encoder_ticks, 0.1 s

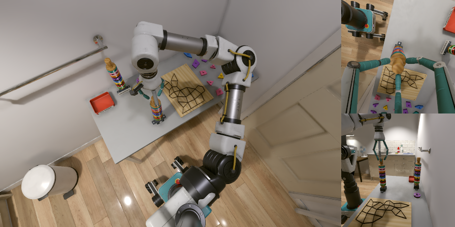R joints 127 52 -88 104 -67 108 -103, 464 -195 1058, 0 0 -100, 93 -37 0, 45, tips 0 -29 199, 25 14 199, -24 14 199. Torso joints 222. Camera 167 -44 1717, 27 -23 -93, -64 -77 0
3494,2644,1042,3231,1280,3277,879,45,0,-29,199,25,14,199,-24,14,199,222

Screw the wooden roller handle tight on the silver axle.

3494,2644,1042,3232,1281,3277,881,39,0,-24,199,21,12,199,-19,11,199,222
